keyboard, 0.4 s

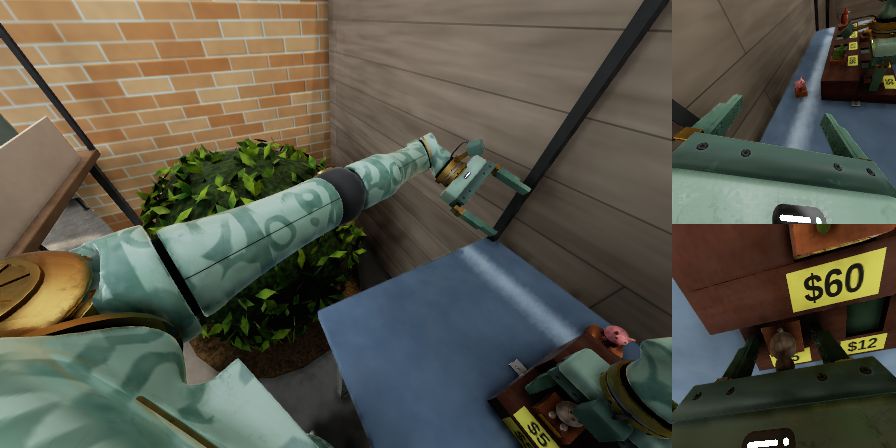R 348 452 50, -1 100 0, 42 0 -91, 72. L 360 302 368, 74 31 -59, -66 47 -58, 110. Base. Camera 1280, 0 68 73, 100 0 0

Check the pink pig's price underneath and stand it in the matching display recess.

-
